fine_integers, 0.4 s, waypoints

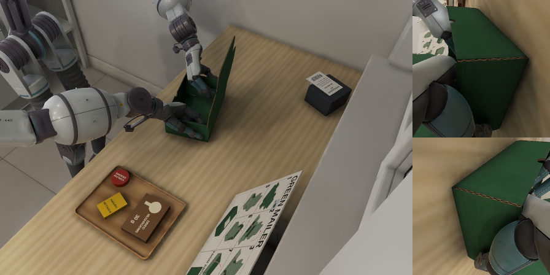R 651 -62 35, 85 -7 -52, -8 96 -26, 5, tips 18 50 153, 29 76 153, 6 73 153. L 621 165 42, 78 10 -61, -13 99 -1, 25, tips 21 -37 152, 30 -85 155, 7 -80 153. Base. Camera 945 -738 928, -23 59 -78, 92 39 2
65058,-6196,3532,-2394,21106,-2300,487,1759,4955,15323,2947,7650,15291,609,7314,15294,62129,16468,4178,-1494,22276,630,2490,2064,-3730,15188,3030,-8496,15452,669,-8025,15332,0,0,0

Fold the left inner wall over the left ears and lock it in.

65040,-6196,2211,-2412,20562,-2334,3,2352,7398,14391,2965,6704,15011,626,7049,15198,61281,16895,3254,-1681,26263,906,2388,2049,-3722,15261,3062,-8272,15424,671,-8033,15328,-9,-8,-3
